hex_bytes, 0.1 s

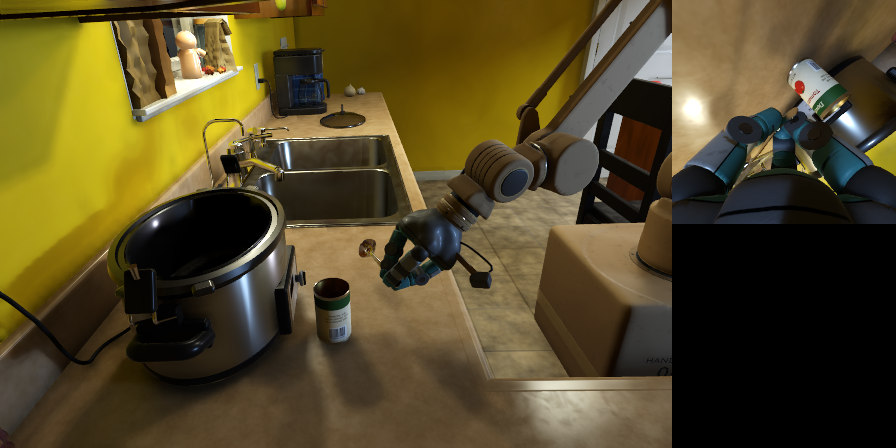R 73 365 569, -69 72 -9, -71 -69 -13, 0, tips 0 -13 120, 7 4 118, -8 5 119. Camera 446, -2 43 90, 100 5 0

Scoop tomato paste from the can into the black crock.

8087AD85D8547EF7E0FFF800800800800800800800800800
